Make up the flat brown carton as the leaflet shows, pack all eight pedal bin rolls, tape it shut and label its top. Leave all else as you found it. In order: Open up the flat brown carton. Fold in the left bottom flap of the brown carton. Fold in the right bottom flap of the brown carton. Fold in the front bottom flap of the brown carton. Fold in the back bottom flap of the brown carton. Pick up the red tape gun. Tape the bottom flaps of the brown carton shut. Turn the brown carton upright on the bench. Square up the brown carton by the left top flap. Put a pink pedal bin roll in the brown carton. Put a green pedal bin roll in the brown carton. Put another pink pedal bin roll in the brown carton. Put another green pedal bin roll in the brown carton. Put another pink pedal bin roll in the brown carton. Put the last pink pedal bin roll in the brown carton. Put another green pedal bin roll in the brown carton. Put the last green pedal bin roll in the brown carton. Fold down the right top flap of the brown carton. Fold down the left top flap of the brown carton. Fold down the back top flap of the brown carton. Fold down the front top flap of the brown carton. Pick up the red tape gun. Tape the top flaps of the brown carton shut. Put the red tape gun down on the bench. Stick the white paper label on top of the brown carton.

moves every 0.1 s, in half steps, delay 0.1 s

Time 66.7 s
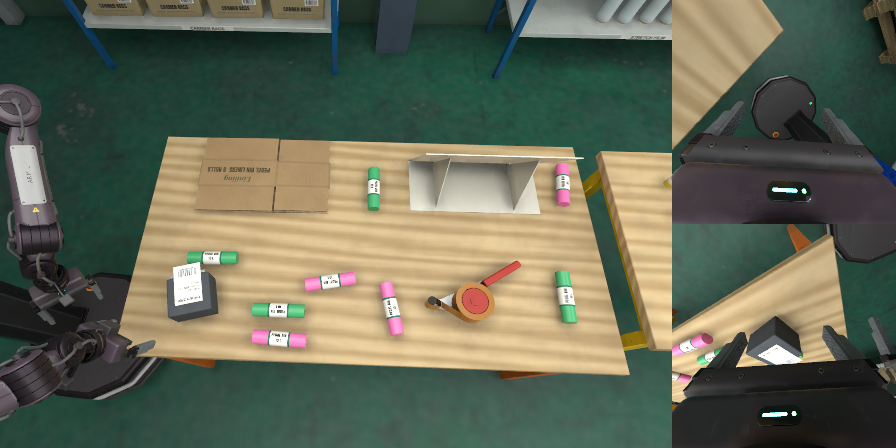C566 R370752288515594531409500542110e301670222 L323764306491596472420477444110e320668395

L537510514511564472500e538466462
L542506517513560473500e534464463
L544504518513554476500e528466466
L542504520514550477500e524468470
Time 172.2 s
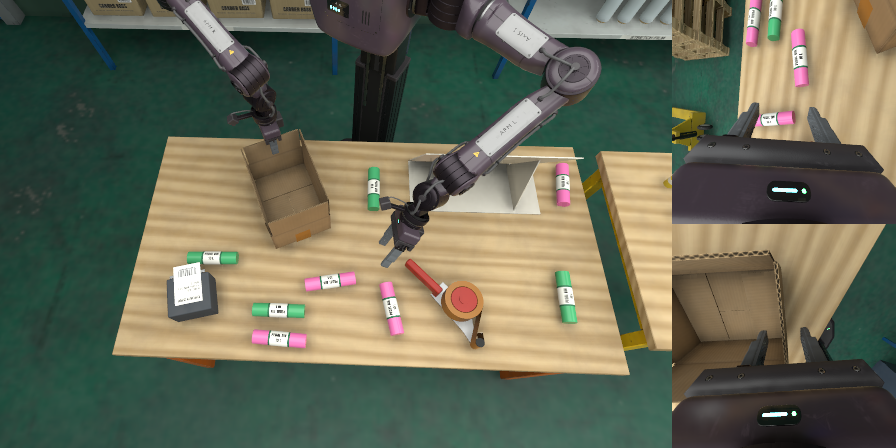C566 R449748427500600500462499592051e401651475 L529743337456582463502542591070e615648397

hold
R500488503499500499519 L500484500506492503500
R500458503e499466499 L503452494518470510500
R500428500494500494500 L506424483528448514500
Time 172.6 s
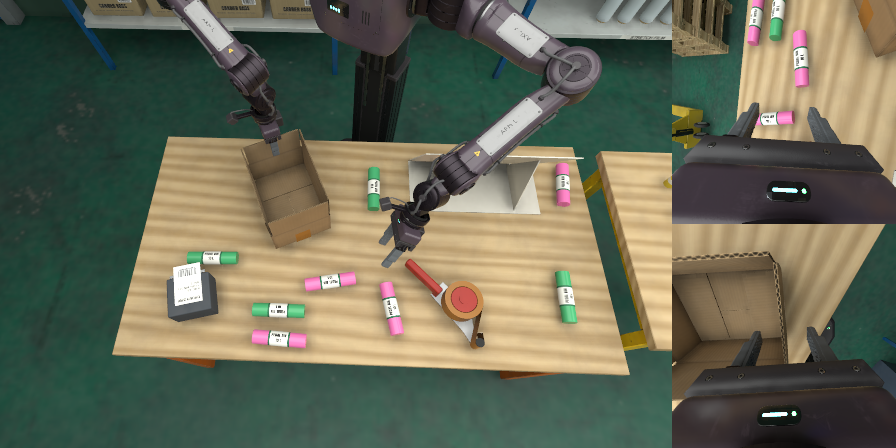C566 R449746428500600500462500592070e401651476 L529740336457583464496538592070e615648398

R504408496476500482500e468454575 L510410467537432517500e496492496
R507404493460500472500 L510418448541424518500
R507412493455500466500 L513456428540422517500
R503434494462500470500 L512502417538420515500
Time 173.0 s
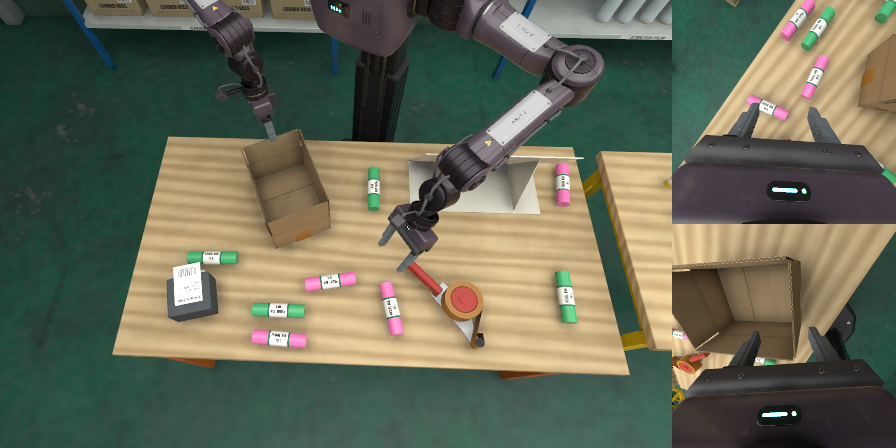C566 R451726426515597479464525590070e395642492 L531723326463587467445508583070e614646397

R501466496479500485500 L513556431535418515500
L513594450533418515500
L513610470531418514500e435516466
Re499506499 L510608484527420513500
